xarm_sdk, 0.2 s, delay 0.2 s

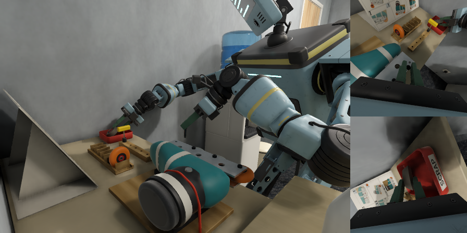R 700 -344 54, 78 1 -62, -62 -1 -78, 24. L 508 39 162, 55 -43 -72, -60 -80 1, 12. Base. Camera 770 632 357, -34 -91 -25, -94 35 1
right.set_servo_cartesian([700.4, -343.8, 53.9, -128.6, -0.3, -89.3])
right.set_gripper_position(183)
left.set_servo_cartesian([508.1, 38.9, 161.8, 179.3, -44.1, -36.7])
left.set_gripper_position(93)
base.move(0.0, 0.0, 0.0)

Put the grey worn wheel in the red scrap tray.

right.set_servo_cartesian([700.4, -343.5, 52.2, -128.5, -0.2, -89.3])
right.set_gripper_position(322)
left.set_servo_cartesian([508.0, 38.9, 161.9, 179.3, -44.2, -36.7])
left.set_gripper_position(0)
base.move(0.0, 0.1, 0.0)
